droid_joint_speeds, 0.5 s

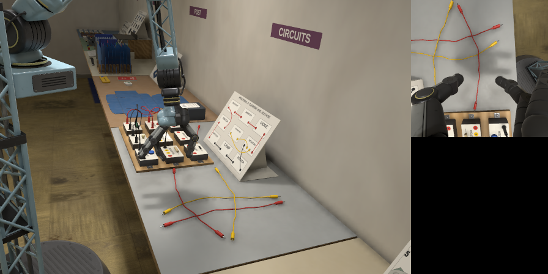R joints 64 46 21 128 -93 30 -103, 368 -430 164, -11 -29 -95, -81 58 -8, 70, tips 0 -48 175, 30 125 157, 0 46 177, -30 124 157. Torso joints 707. Base. Camera -431 -1201 712, 72 58 -39, 65 -75 8

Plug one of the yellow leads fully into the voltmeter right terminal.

[-0.21, 0.38, -0.24, -0.74, 0.53, 0.68, -0.36, 0.54, 0.000, 0.000, 0.000, 0.000, 0.000, 0.000, 0.000, 0.000, 0.000, 0.000, 0.000, 0.000, -0.003, 0.000, 0.000, 0.000]
